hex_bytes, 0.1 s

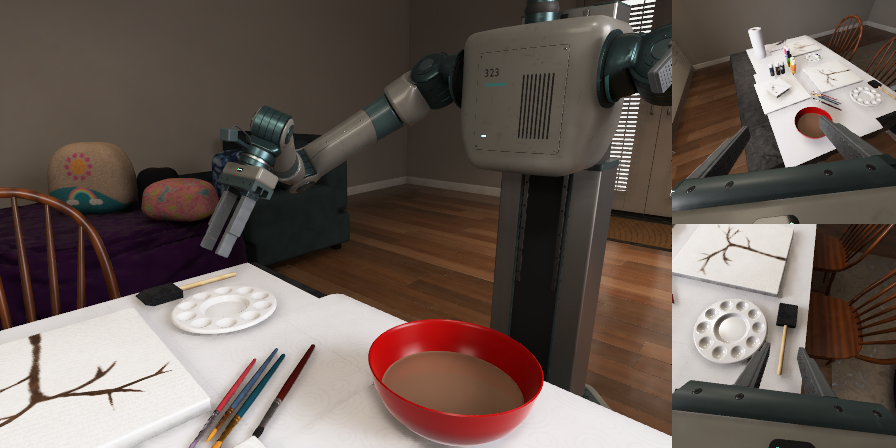R -235 255 787, -42 83 -38, -68 0 74, 51. L 344 -18 376, -72 61 -35, -45 -2 89, 128. Camera 327, -1 27 96, 100 2 0

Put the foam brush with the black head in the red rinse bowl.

7FF80182D800800800A0E800800800800800800000
